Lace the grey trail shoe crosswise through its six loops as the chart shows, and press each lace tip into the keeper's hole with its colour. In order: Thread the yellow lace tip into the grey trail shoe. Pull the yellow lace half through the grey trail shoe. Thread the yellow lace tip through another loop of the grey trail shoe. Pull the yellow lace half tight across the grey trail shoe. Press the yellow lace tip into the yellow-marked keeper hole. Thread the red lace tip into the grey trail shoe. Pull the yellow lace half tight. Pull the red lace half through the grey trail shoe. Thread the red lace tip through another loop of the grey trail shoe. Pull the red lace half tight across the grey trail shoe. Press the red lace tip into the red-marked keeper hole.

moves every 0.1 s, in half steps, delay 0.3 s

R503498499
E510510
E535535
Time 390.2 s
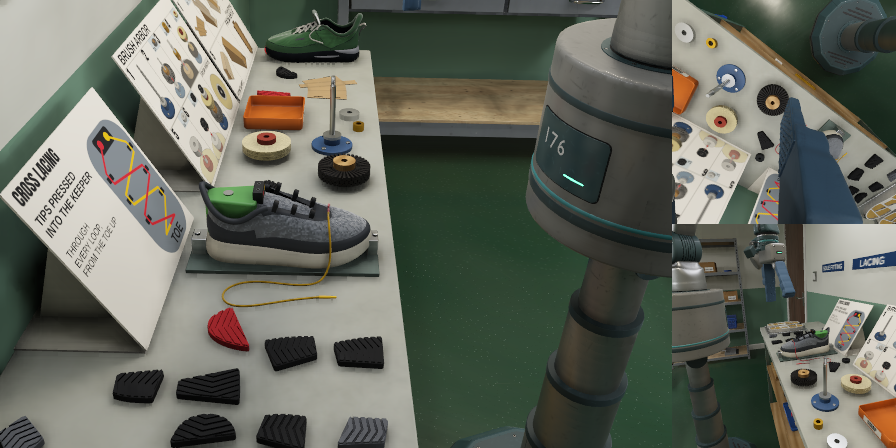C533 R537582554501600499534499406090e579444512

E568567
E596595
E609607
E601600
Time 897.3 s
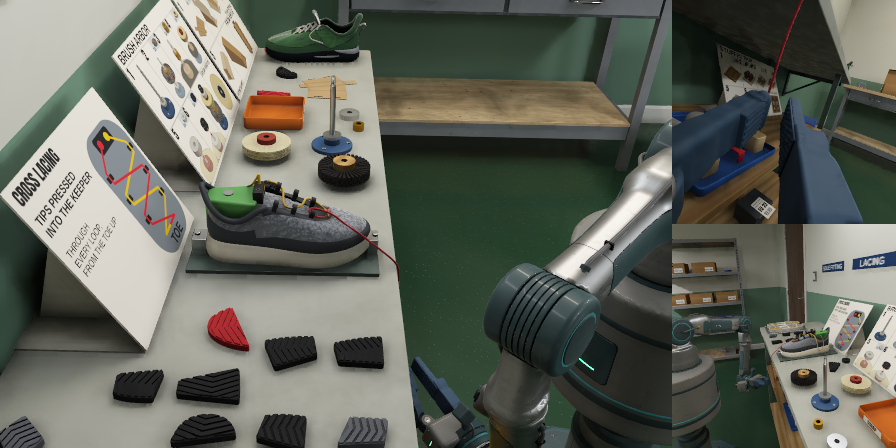C533 R540709464448475582584500554015e567631404

hold
hold
hold
hold
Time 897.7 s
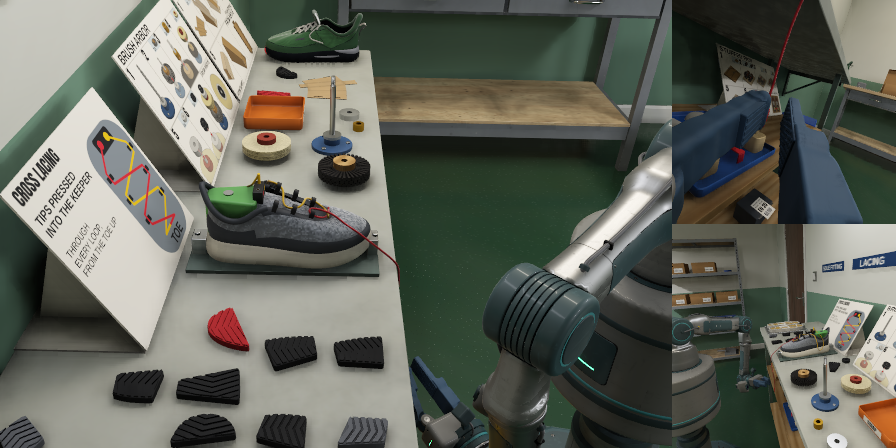C533 R540709464448475582584500554015e567631405

hold
hold
R489498514
R474498529
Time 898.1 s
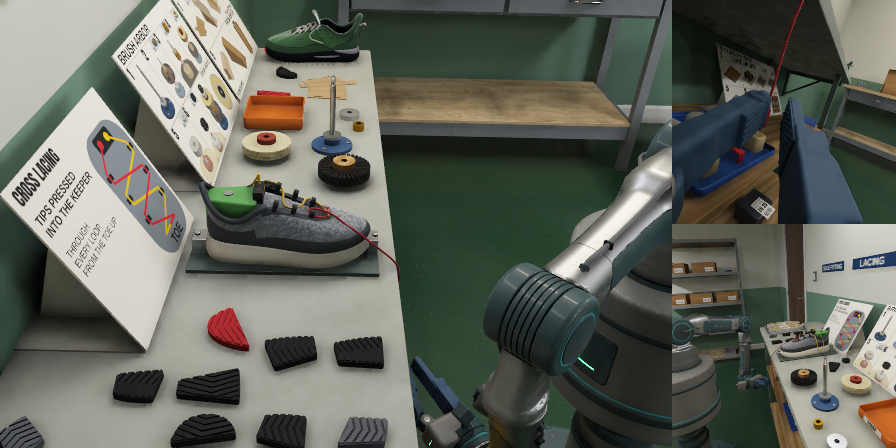C533 R540709464448475582584500554015e567631405

R470500535
R473498530
R478496526
R479494525
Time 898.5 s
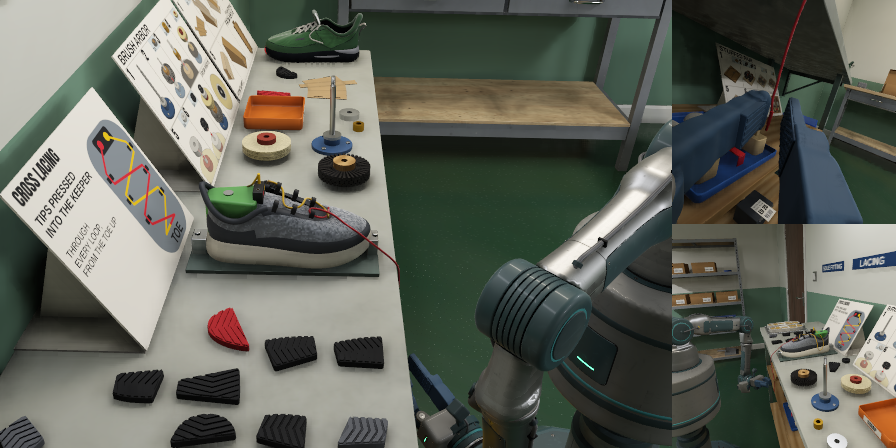C533 R539709466448475582584500554015e564631408

R482492524
R484492521
R492494512
hold
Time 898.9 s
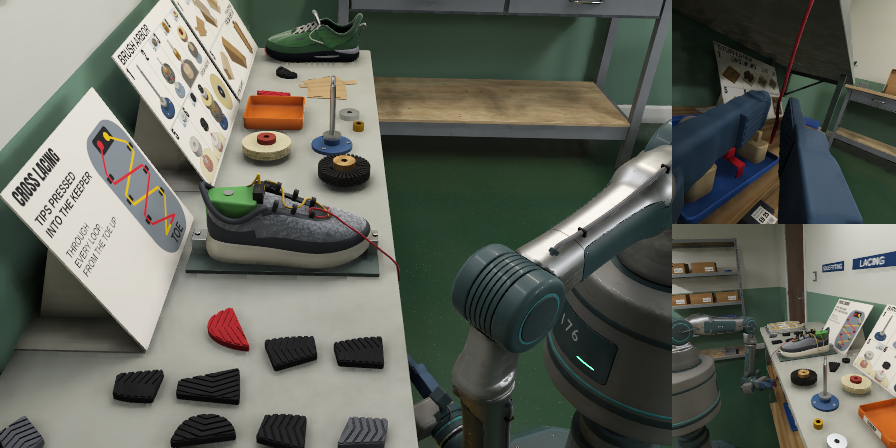C533 R532709472448475582585500553015e559631415

R502498501
hold
hold
hold
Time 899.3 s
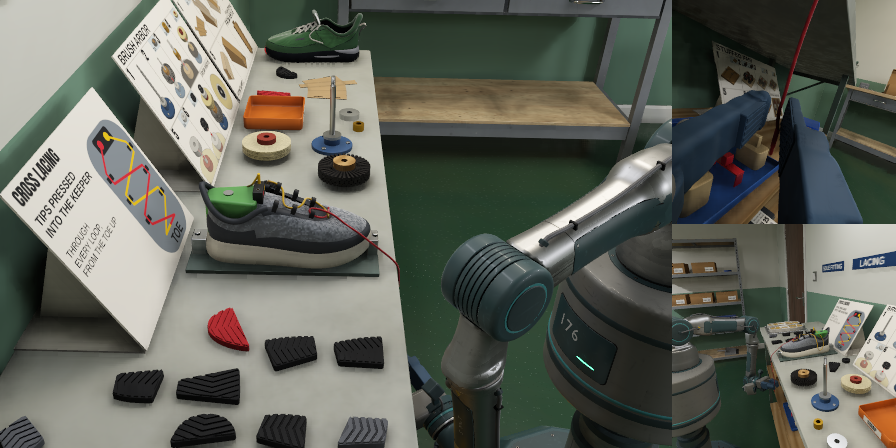C533 R530708475448475582584500553015e556630417

hold
R501502503
R500506504
hold
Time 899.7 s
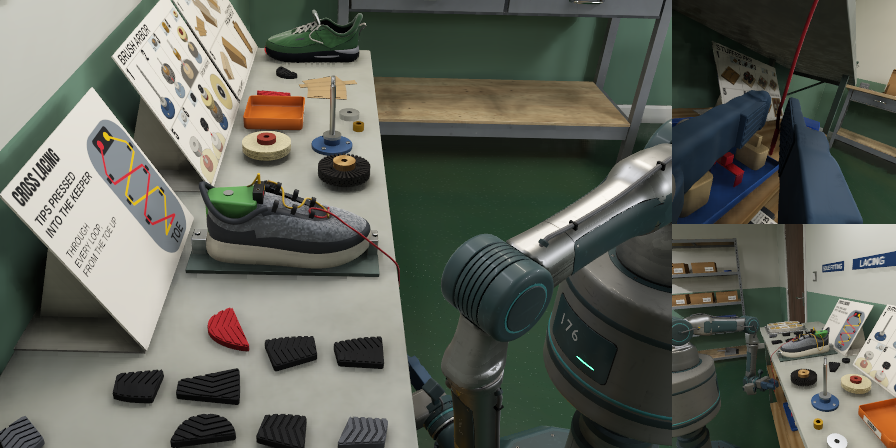C533 R530708475448475582584500554015e556630418

hold
hold
hold
hold
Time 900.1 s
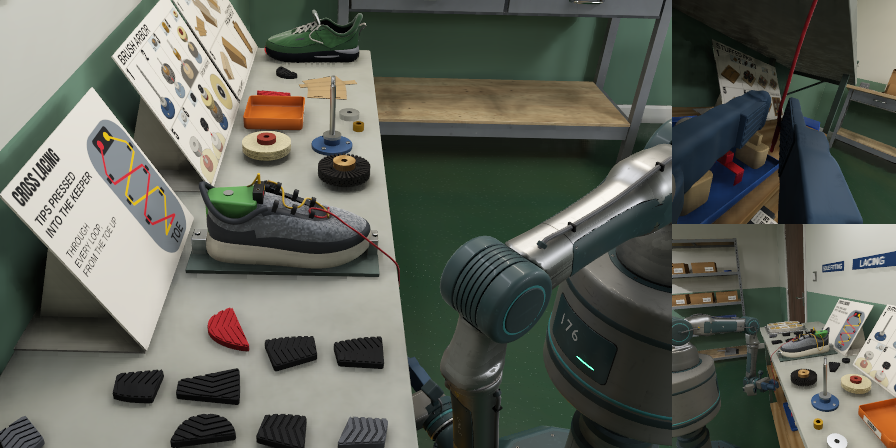C533 R530709476448475582584500554015e556631418

R501498498
hold
hold
hold
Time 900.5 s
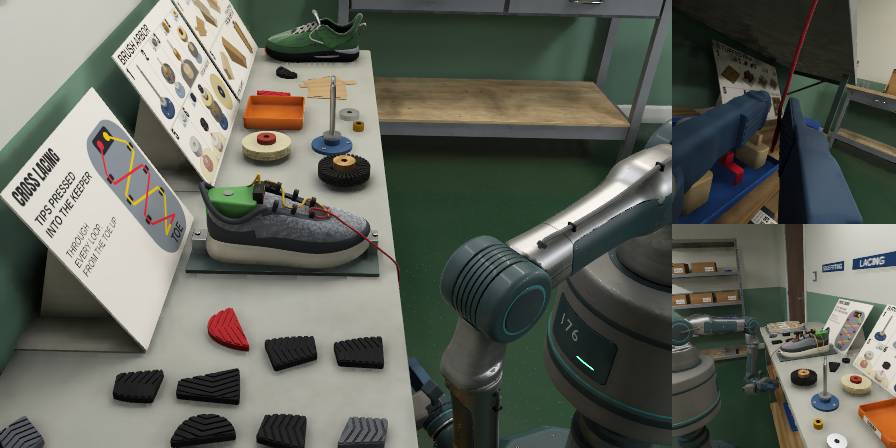C533 R530709476448475582584500554015e556631418

hold
hold
hold
R502496501
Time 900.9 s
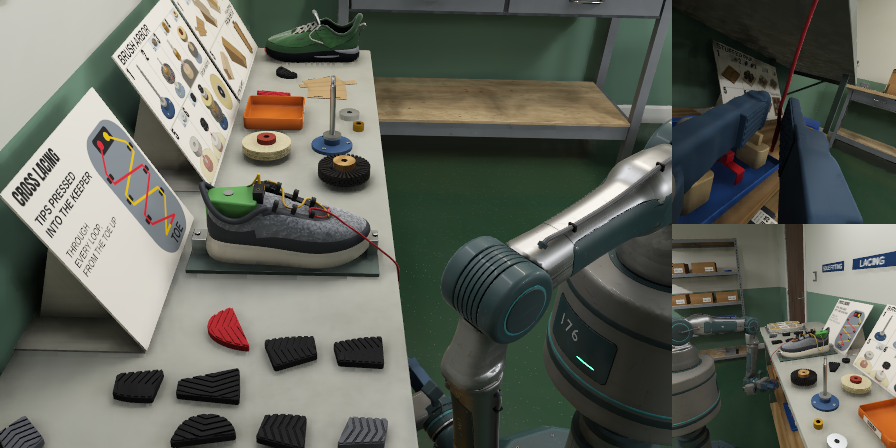C533 R530709475448475582584500554015e556631418

R502492501
hold
R502496501
hold
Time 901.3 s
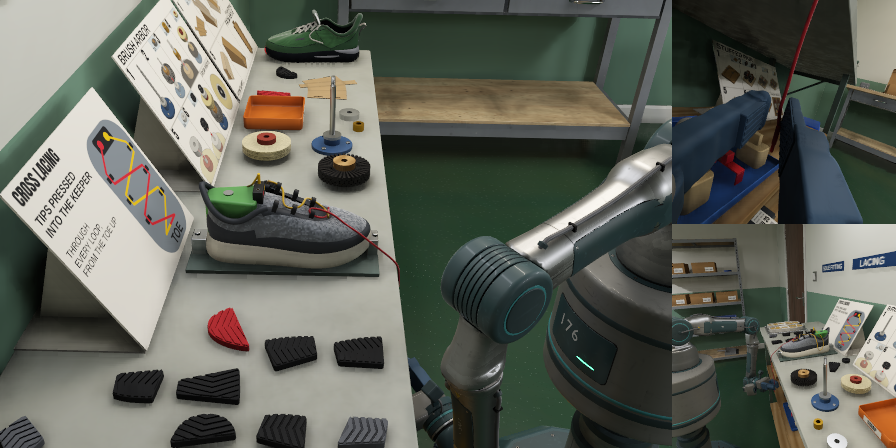C533 R530709475448475582584500554015e556631418

hold
hold
hold
R502498501500500500491
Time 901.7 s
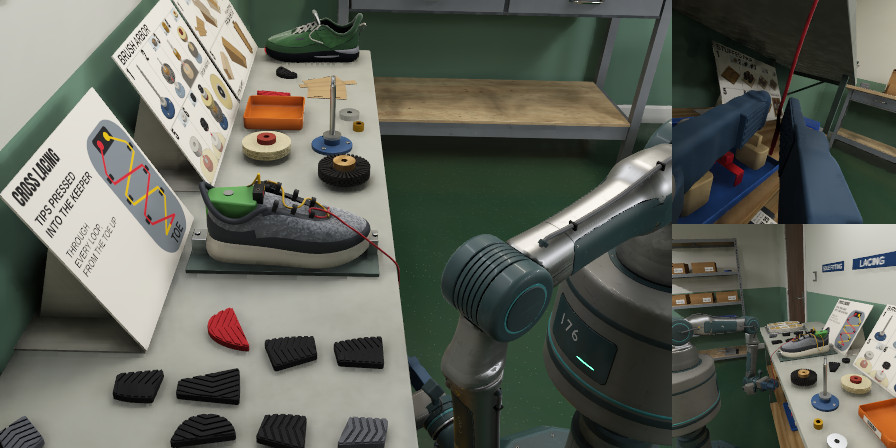C533 R530708475448475582584500554015e556630418

hold
hold
hold
hold
hold
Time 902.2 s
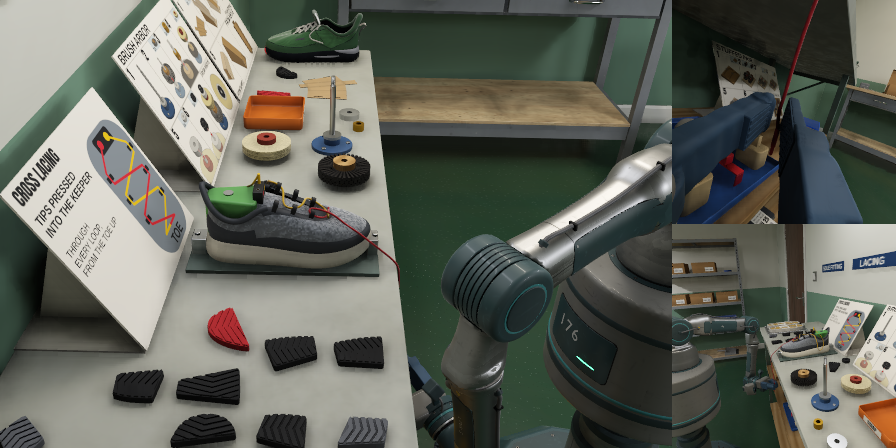C533 R530708475448475582584500554004e556630418

hold
hold
R539482494
R575462491497502501500
R573440490497504501500
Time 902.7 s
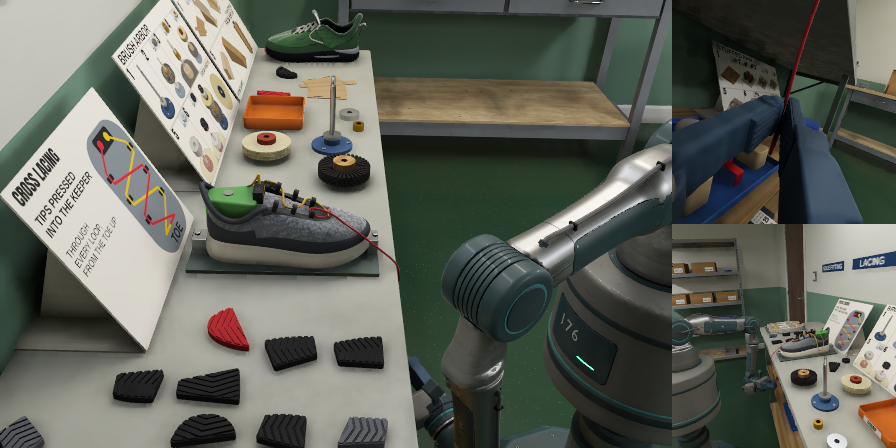C533 R530708475448475582584500554003e556630418

R551424495496508502500
R527408499492512504500
R512394501489514505500
R506388502489514504500
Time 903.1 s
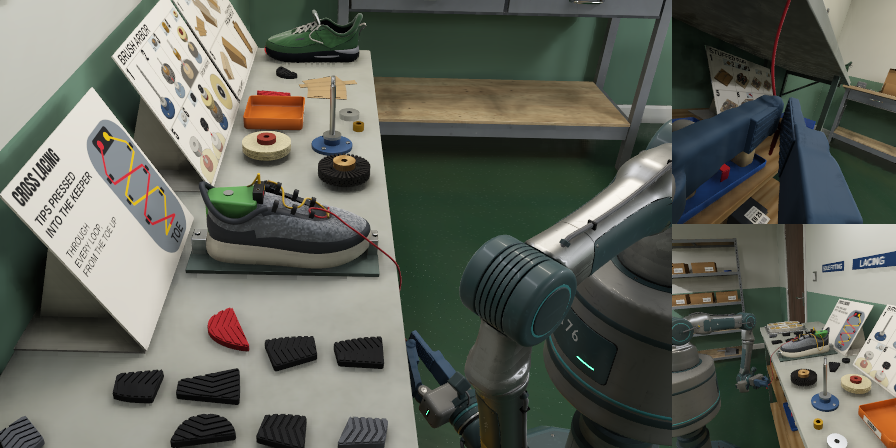C533 R541701473448476582585500553003e561624410

R506388502490514505500
R504388501490514504500
R504390502491514505500
R503396500491516504500
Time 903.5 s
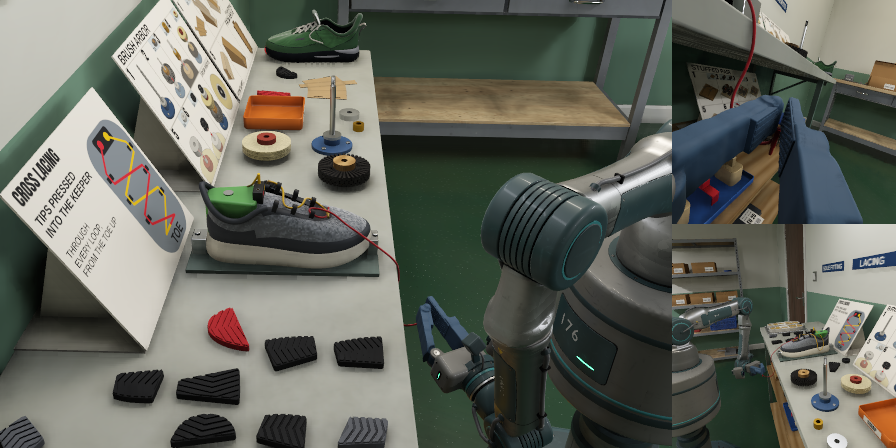C533 R545680473456482588589506546003e564599408

R499402498487520505500
R496410495474536510500
R492416494461552515500
R488424492454560519500
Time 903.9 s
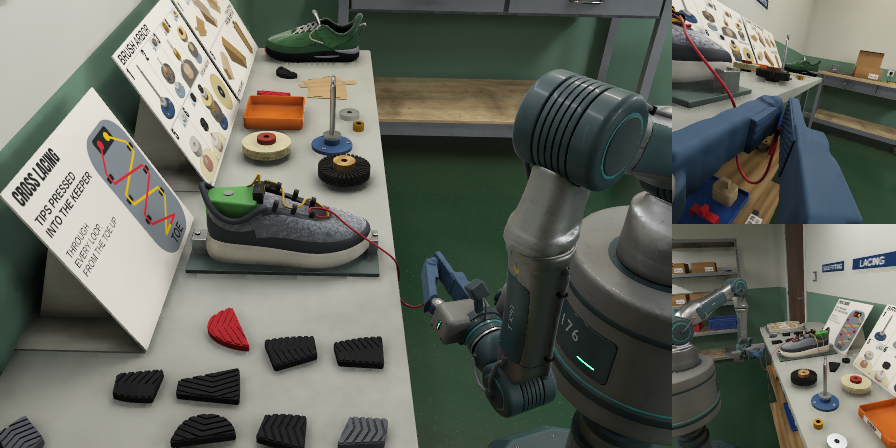C533 R545658473465488593593511536003e570571415

R487428489452560518500
R485430486453560516500
R483430482452560517500
R475434476453558517500
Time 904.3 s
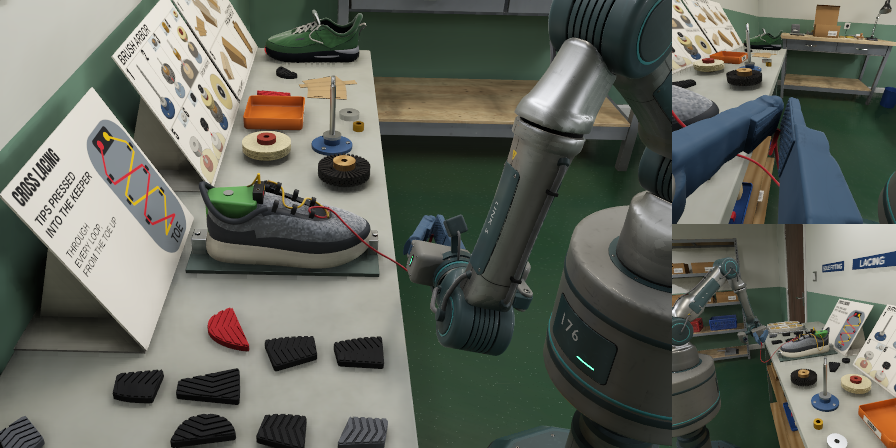C533 R544642472494508599597523504003e578546431

R463438468453558516500
R448446459453560517500
R437452454453560516500
R428454448453558515500
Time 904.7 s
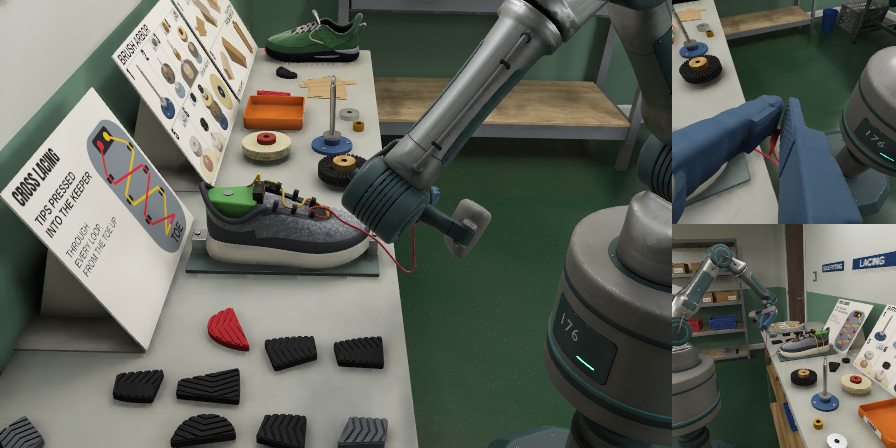C533 R540627467533545583584526453003e583535447

R422454445454558515500
R420458448453558516500
R422468457451560515500
R432494484451560515500
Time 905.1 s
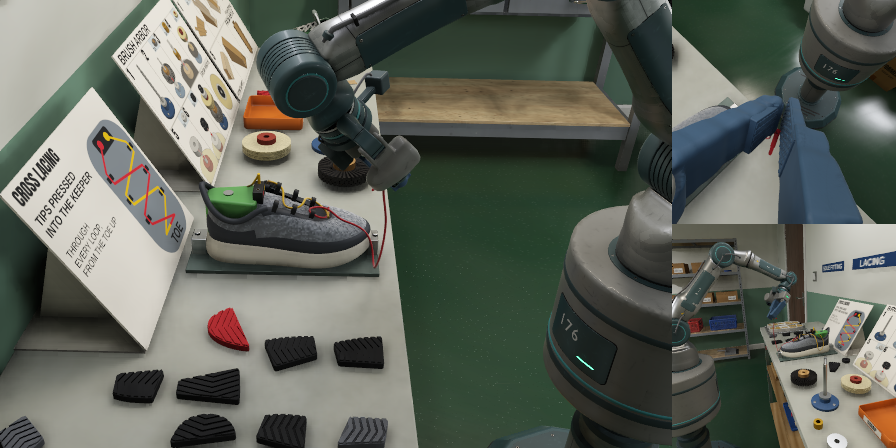C533 R528616458554573541552510415003e578536457

R443524514453558515500
R459544545461550513500
R475554565470540510500
R494558580483522507500
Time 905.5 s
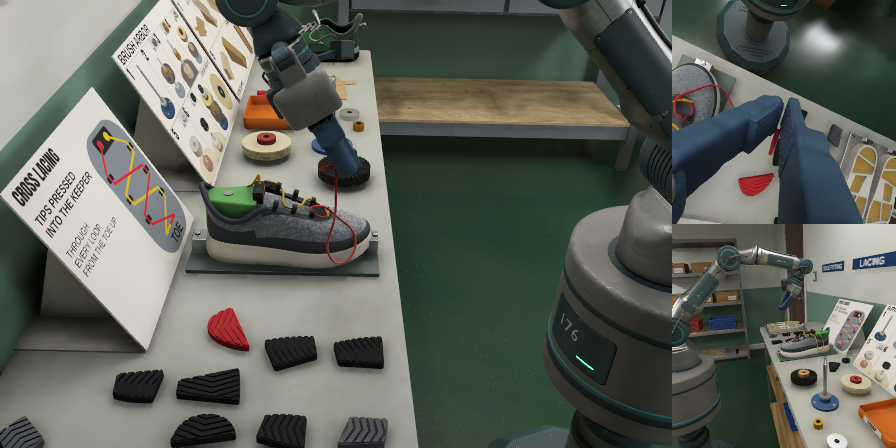C533 R509608448549585483507476403003e571541468

R508556588494508502500
R511554580
R509554570502500500500
R506554556
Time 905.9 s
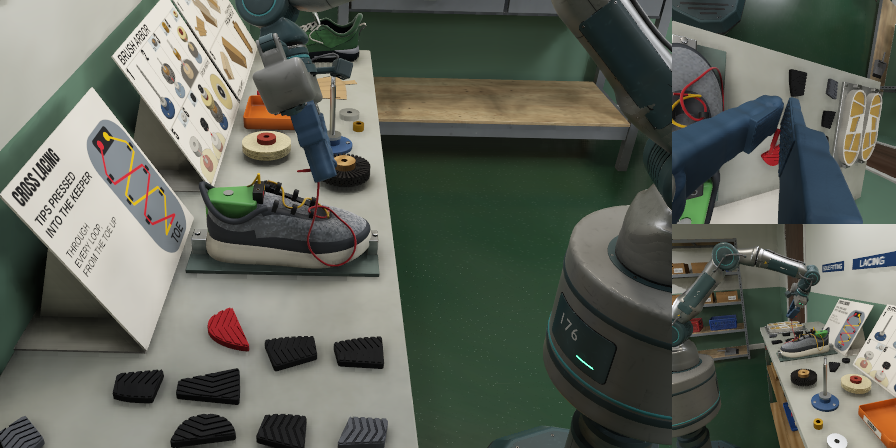C533 R502618461534580451483454413003e572541482

R502554544
R498546530
R496534518
R500518508
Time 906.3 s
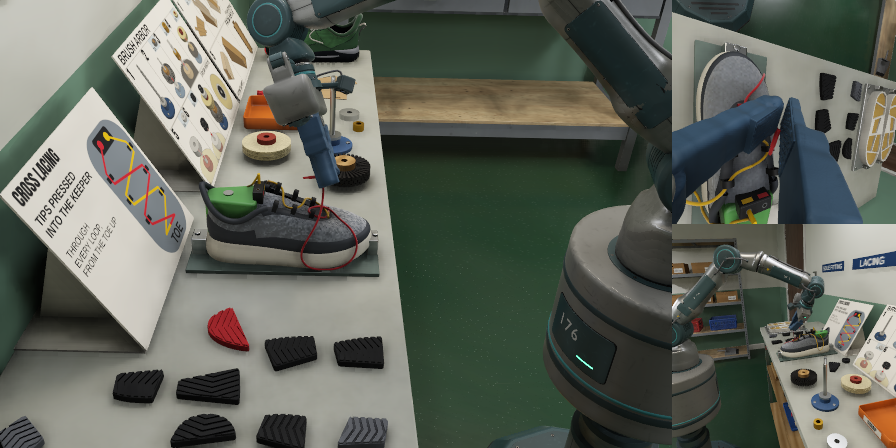C533 R503628475533580450482453413003e569545490

hold
hold
hold
hold
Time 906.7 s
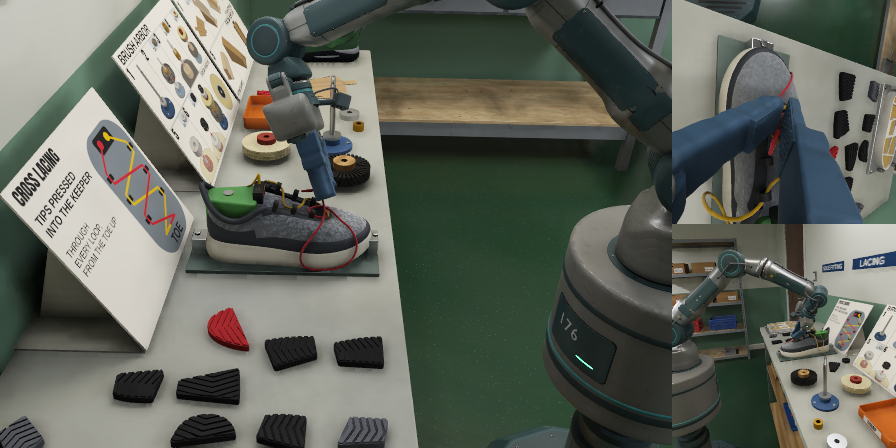C533 R502638481534580450482454413003e566548492

hold
hold
R504496496
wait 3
R498502500500500504500
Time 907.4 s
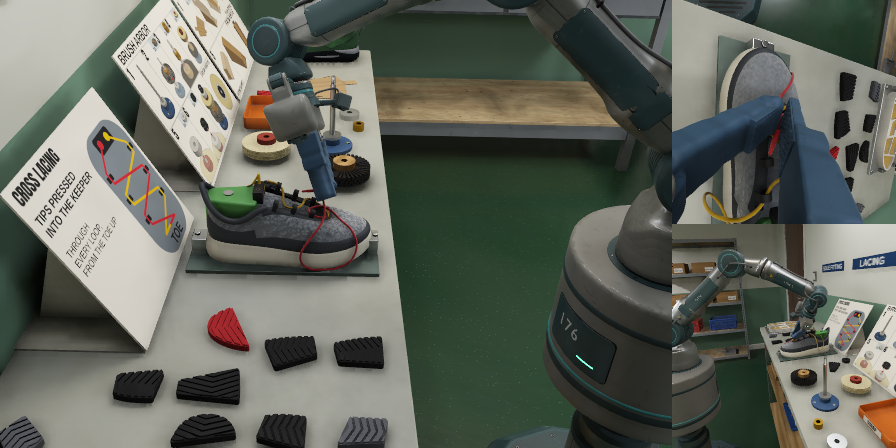C533 R502638481534580451482454413003e566548492

R496504500502502508500
R494504498502502510500
R494502498502502510500
R494504500500500508500
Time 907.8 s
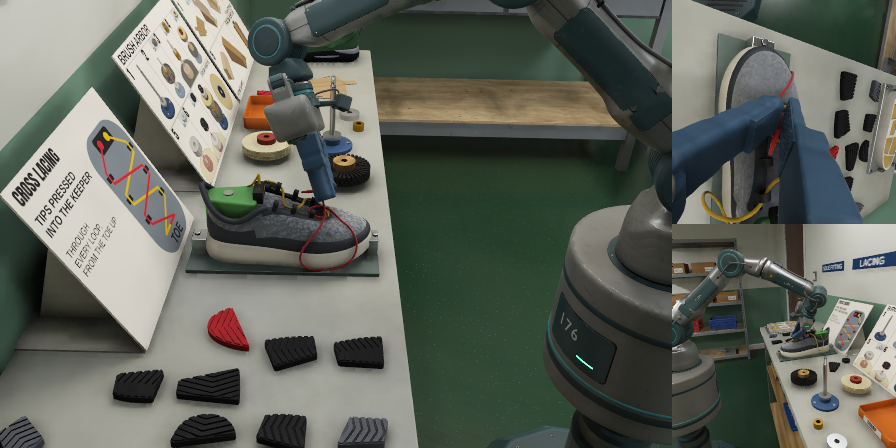C533 R502639481532581451483454413003e566548492

R494502500500500506500
R492502500500500508500
R492502500498500510500
R494502500494500508500
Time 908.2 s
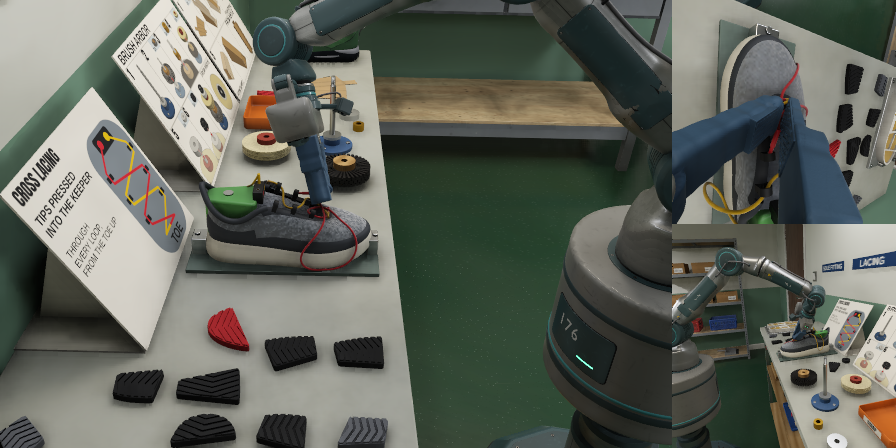C533 R500640481527583451485453413003e567547492

R494502500492498506500
hold
hold
hold
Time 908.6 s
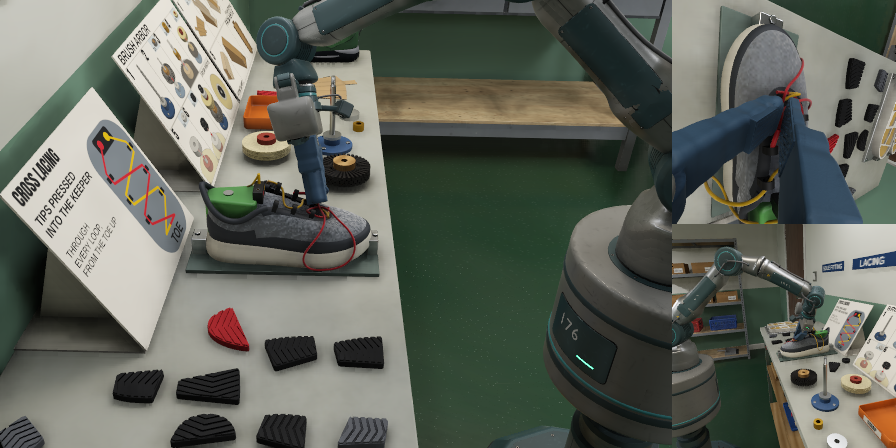C533 R498640481522583448488450414003e568546493

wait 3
R500498500498496492500
R500496500496494484500
R502496500494492482500
R504496500497492482500
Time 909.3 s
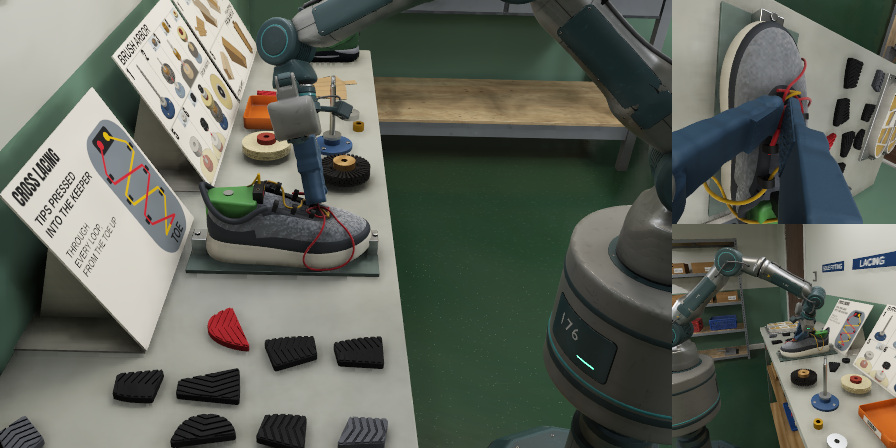C533 R498640481522582448489449415003e567547493

R502496502497492482500
R500494502497492484500
R500494502499492488500
R500496502499494490500
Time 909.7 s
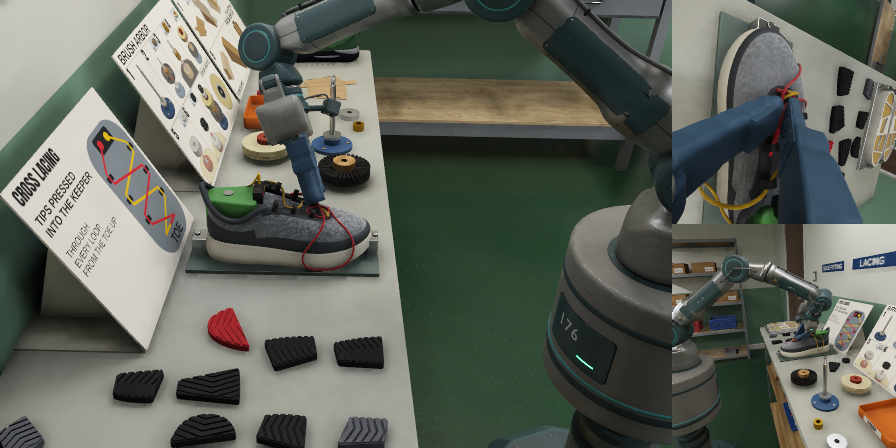C533 R498640481534577447487448416003e561554494

R502496502499496492500
hold
R502498500
hold
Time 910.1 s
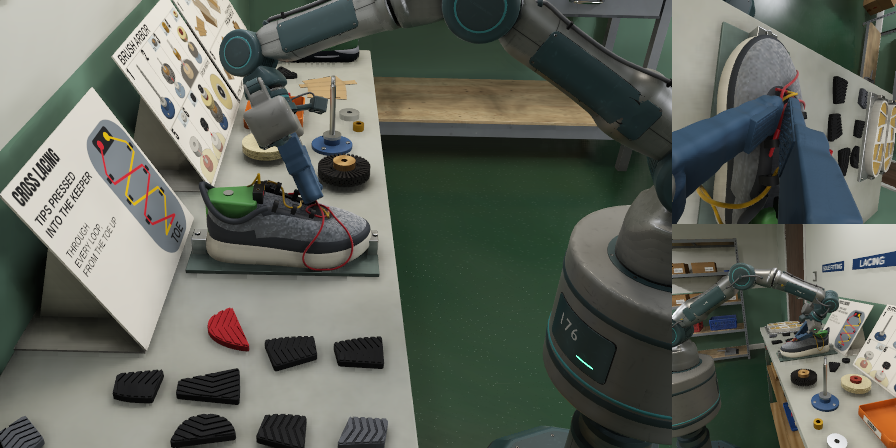C533 R497639481544573448487448416003e556562495

R502498500500500500504
hold
hold
hold
hold
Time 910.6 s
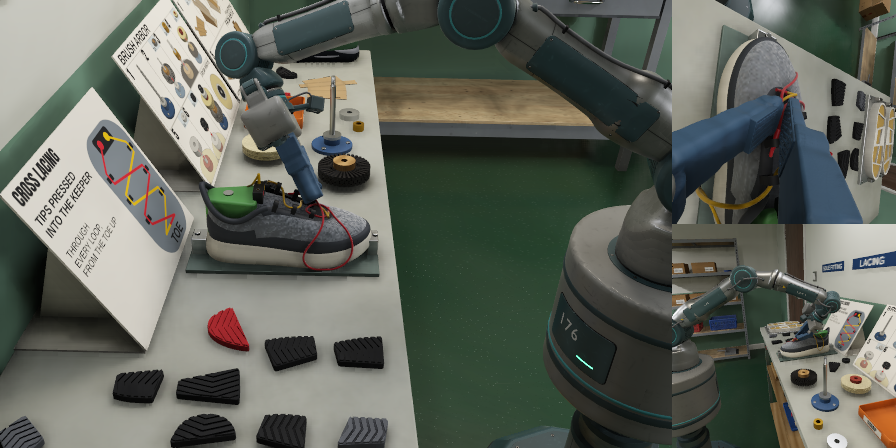C533 R497639482547572448486448416003e555563495

hold
R504498499
R508496499
R510496500
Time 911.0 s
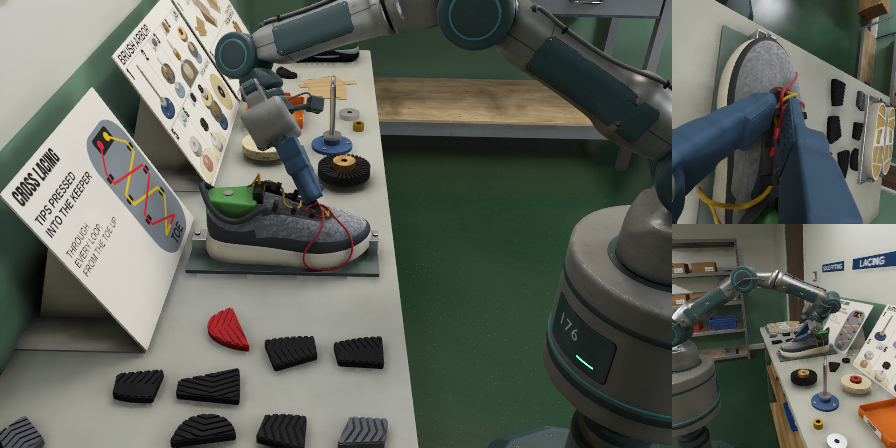C533 R497639482547571448486448416010e555564495

R510496500
R510498498
R510498498
hold
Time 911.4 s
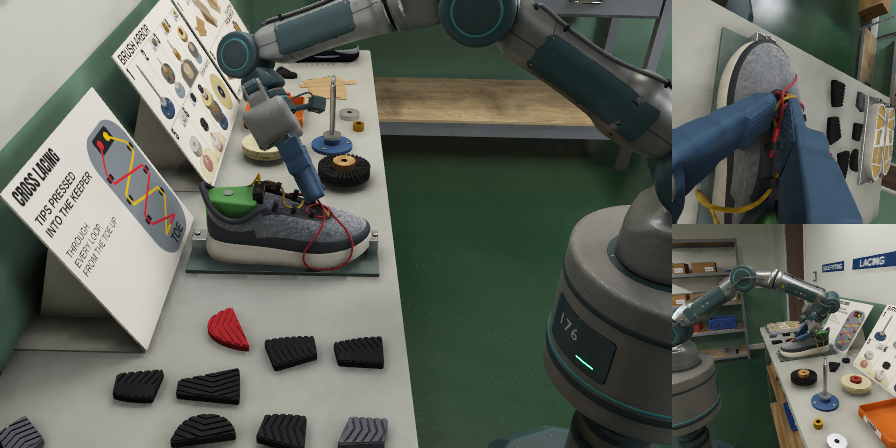C533 R498639482547572448486448416010e556562495

hold
hold
hold
hold
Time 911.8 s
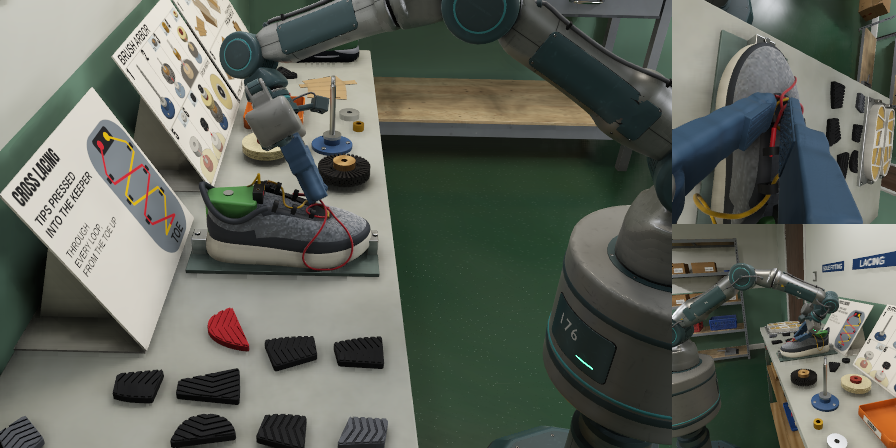C533 R499639482546572448486448416010e557561495

hold
R502500498
R500502498
hold
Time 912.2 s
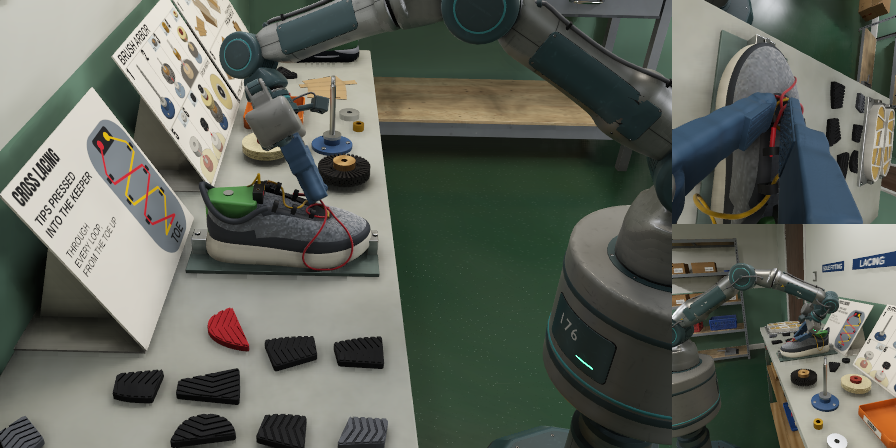C533 R499639482547572448486448416010e557561495

hold
hold
hold
R502500498502500502496
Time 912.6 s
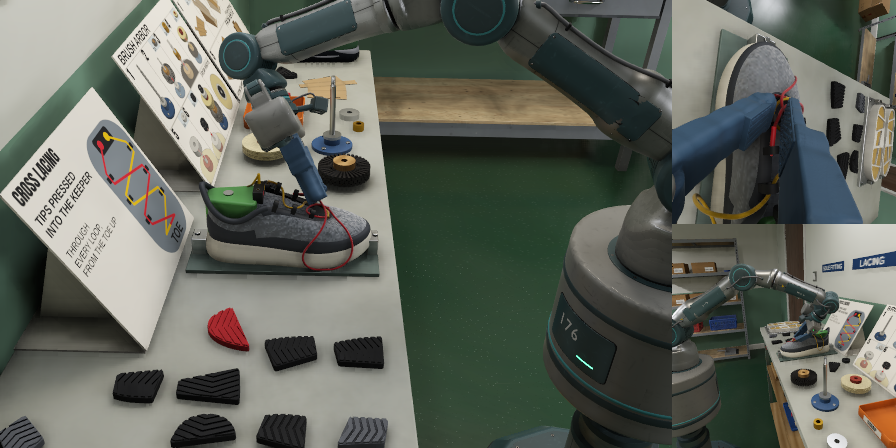C533 R499639481547571448486448416010e556562495

hold
R504498499500500500500
hold
hold
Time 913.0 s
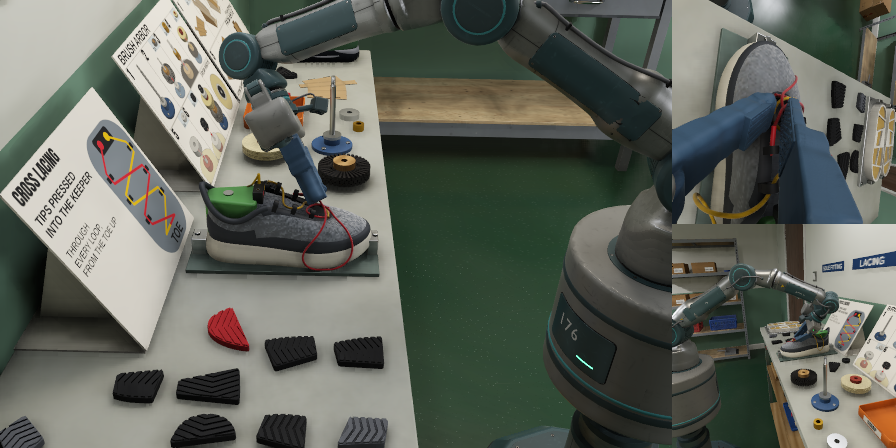C533 R499640481546572448487448416009e556562494

hold
R500498500
R498496500
R496496501
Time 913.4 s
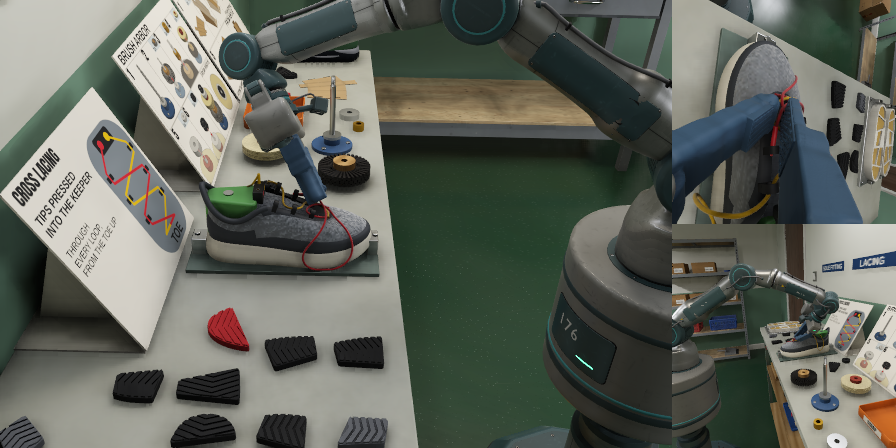C533 R499640481546572448487448416007e556561494

R496496501
R498498500
R498498500
R498498500
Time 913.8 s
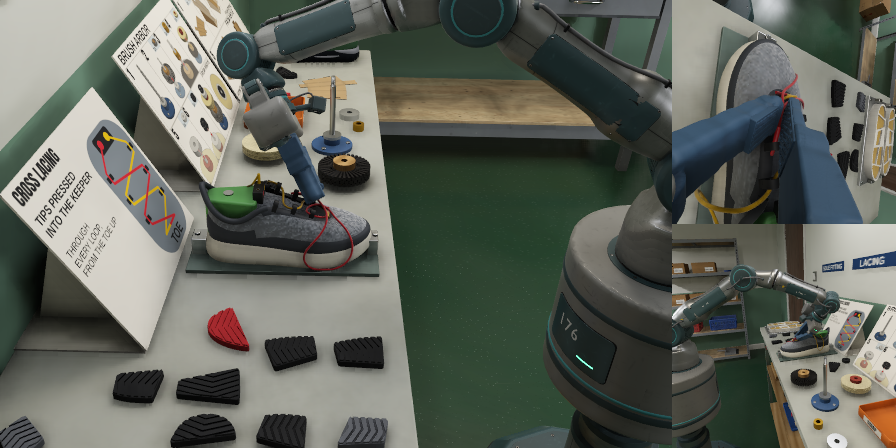C533 R498639482547572448486448416003e556562495

hold
hold
R502498498500500500504
hold
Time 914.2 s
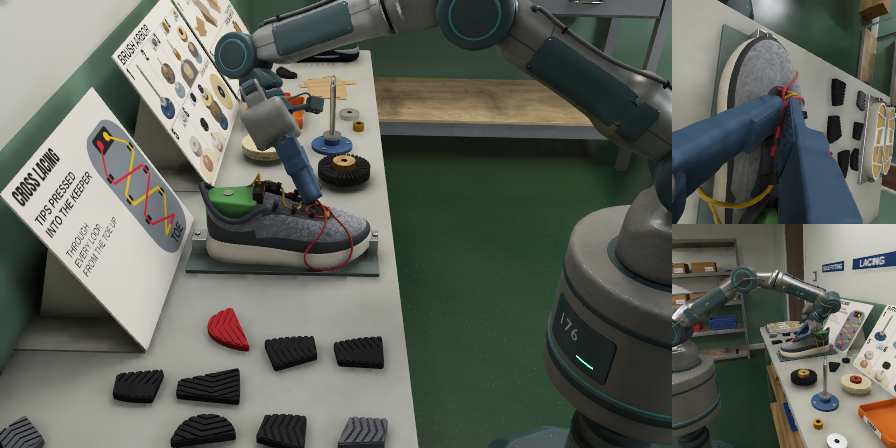C533 R497639482547572448486448416003e555564495

hold
hold
hold
hold
R500494500502500502508
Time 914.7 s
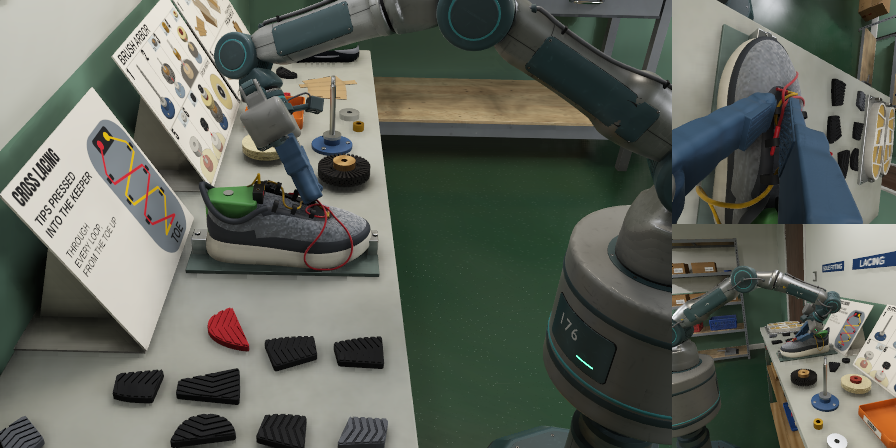C533 R497639482547571448486448416010e555564495

R500492502
R499494504500500500500
R499490504
R499486504
R499484504
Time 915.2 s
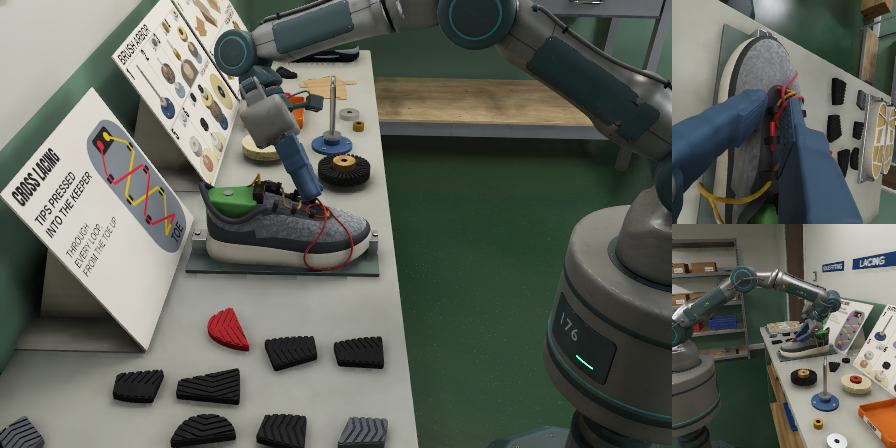C533 R497639482546572448487448416018e555563495

R500486502
R502486502
R508482503
R512480504
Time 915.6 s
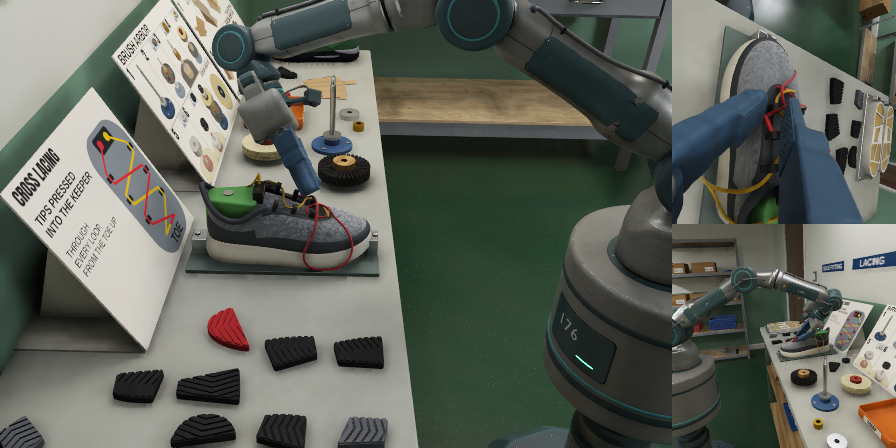C533 R496637483546572448487448416018e555564495

R510486502
hold
hold
R506498499516480517493
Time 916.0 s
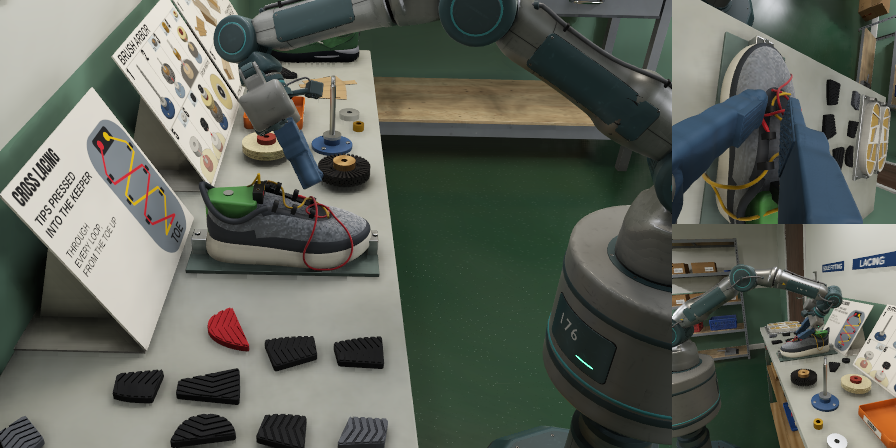C533 R497633484546572448487448416018e556562496

R510496502533460534500
R513490498541450542500
R510492502541450543500
R505492506542450542500
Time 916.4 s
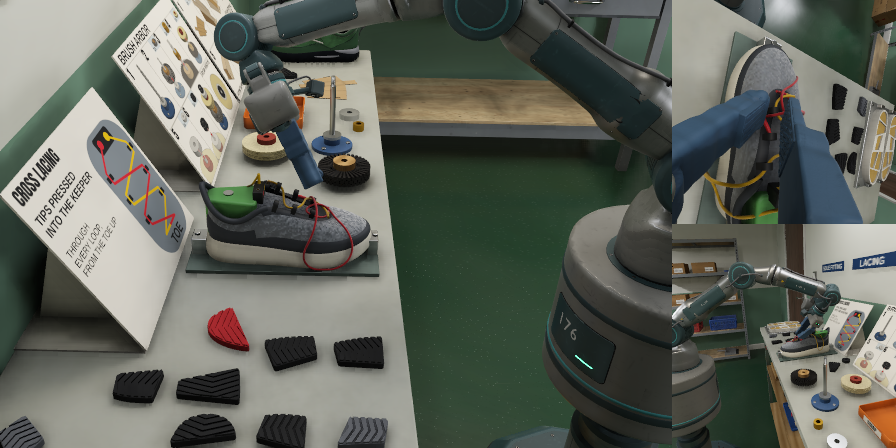C533 R497634484545579458499453412011e557560494

R502492505540450541500
R502494505530444540500
R502496508518440537500
R500498510511436537500
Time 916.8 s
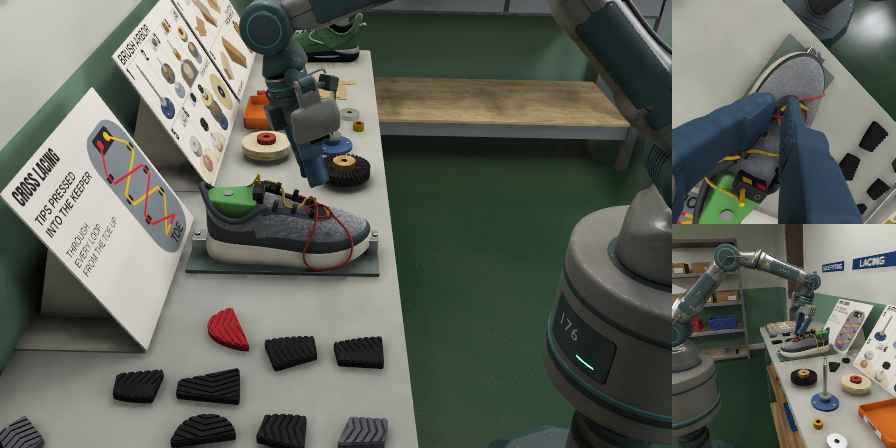C533 R499633485525597498542487410011e570542481

R499502510509434536500
R501502510507434534500
R500502510507436534500
R498504508507436530500
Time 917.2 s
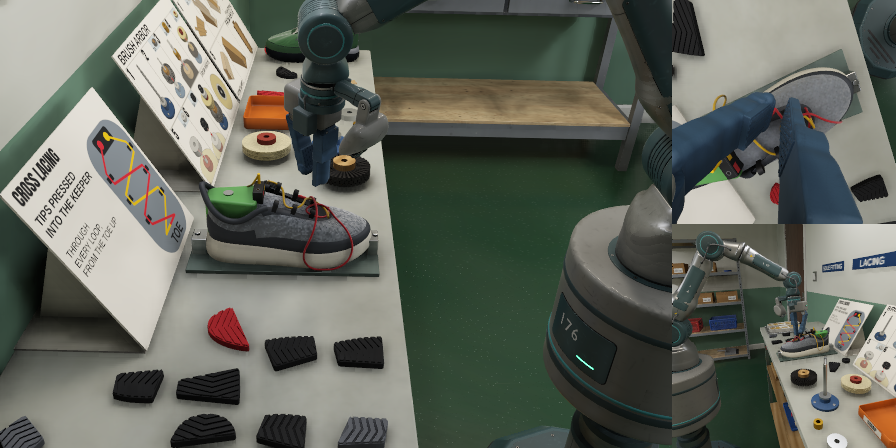C533 R498634487494599515578514438011e586529475

R497508503506440526500
R495508503504452515500
R494508503503464508500
R496508500502470504500
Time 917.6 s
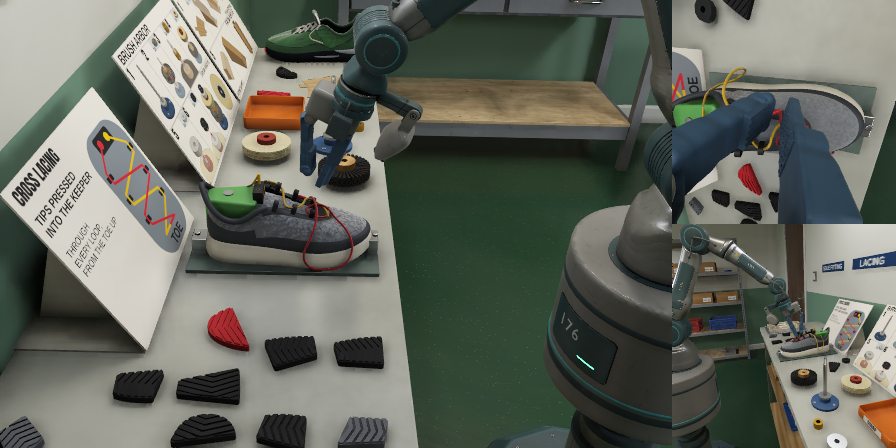C533 R498635489465593509591536482011e599522477

R498508498502472504500
hold
R502500500500494502500
hold
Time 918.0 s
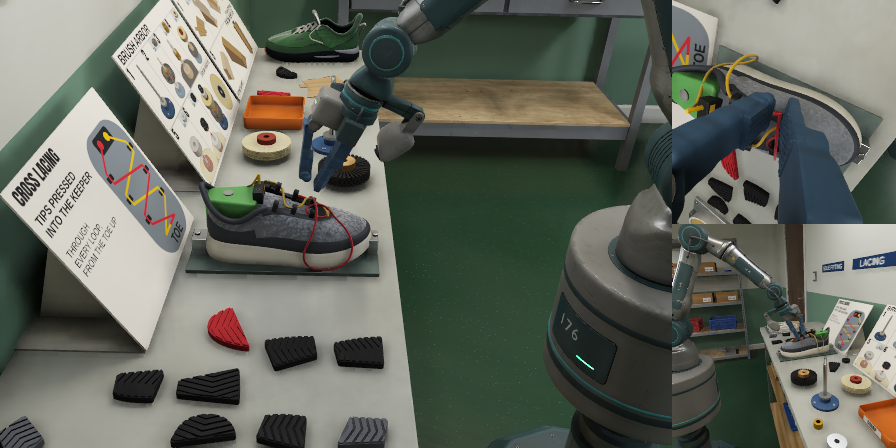C533 R496638489458591500590542508011e600522479

R502496498500500500500
R502496498
hold
R502498500500500500503
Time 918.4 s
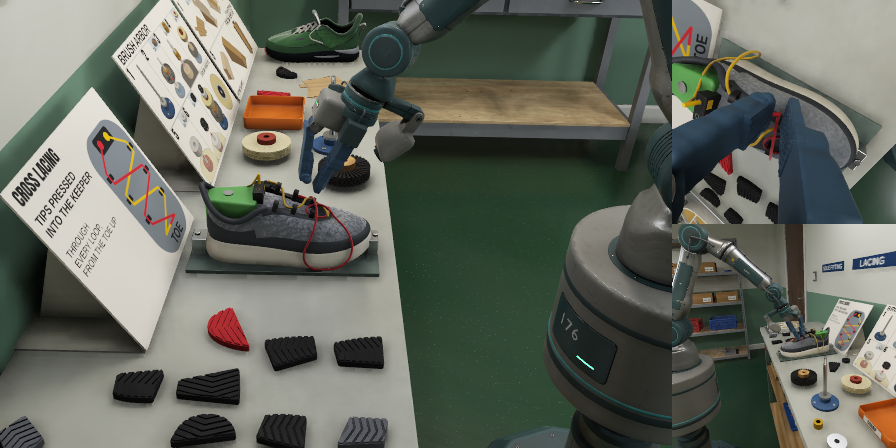C533 R496638490457590498589543512011e599522480

R502506498
R502512498
R500514498500500500495
R498510498
R496508498
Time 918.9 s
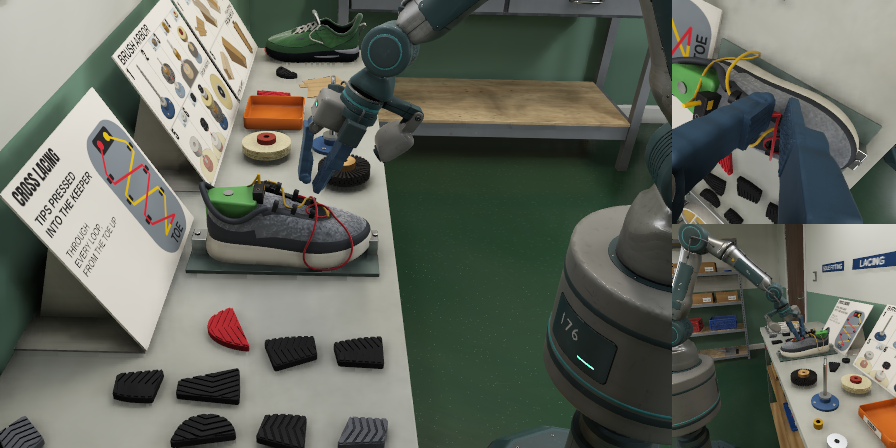C533 R496639489457590498589543512014e599523480

R498506500
R500502500
hold
hold
